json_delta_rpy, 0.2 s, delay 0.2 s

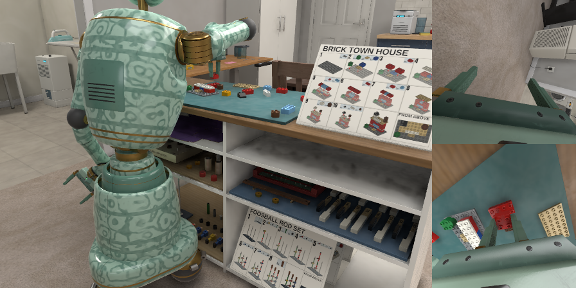R 603 -78 862, 1 -1 -100, 87 -49 1, 30. L 18 392 361, -43 63 -64, -4 70 72, 110. Base. Camera -969 -841 1148, 84 41 -36, 43 -90 -1

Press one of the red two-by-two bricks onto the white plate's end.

{"right": {"position": {"x": -32.6, "y": 14.5, "z": -1.1}, "rotation": {"roll": -0.1, "pitch": 0.0, "yaw": 1.2}, "grip": 0.00}}
